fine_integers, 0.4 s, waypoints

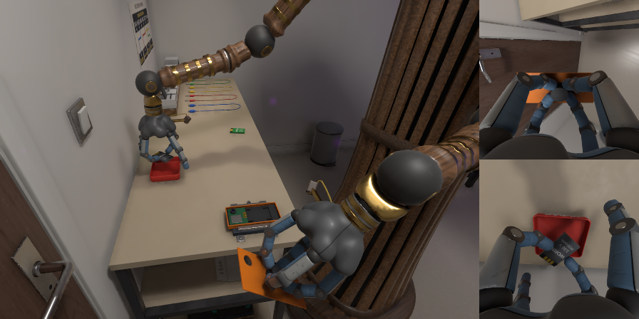R 688 -467 871, 0 0 -100, 87 49 0, 37, tips 0 -28 163, 116 0 177, 0 29 163, -118 0 177. L 634 187 964, 58 -26 -77, -77 -48 -42, 27, tips 0 22 173, 20 1 172, 2 -25 174, -26 4 174. Base. Camera 837 400 1415, -41 -72 -56, -87 49 1
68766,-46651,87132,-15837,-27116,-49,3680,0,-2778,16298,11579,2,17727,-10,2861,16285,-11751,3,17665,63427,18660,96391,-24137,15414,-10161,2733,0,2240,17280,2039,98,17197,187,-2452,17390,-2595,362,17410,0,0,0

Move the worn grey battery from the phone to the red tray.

68786,-46514,83205,-15871,-27158,22,2167,0,-889,14901,11597,2,17722,86,153,14373,-11491,3,17670,63406,18678,96415,-24150,15410,-10180,1247,100,2045,17185,939,-86,16583,-484,-768,16475,-783,-378,16396,6,-3,0
